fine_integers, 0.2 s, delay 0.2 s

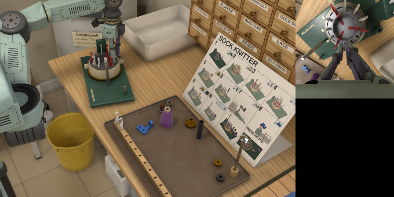R 660 335 131, -1 -1 -100, 69 73 -1, 8. Base. Camera 195 -811 1016, 35 64 -68, 88 -47 2
66035,33455,13055,-11613,-29100,166,822,0,0,0

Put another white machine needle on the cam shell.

66053,33436,13088,-11625,-29087,162,1829,3,2,0
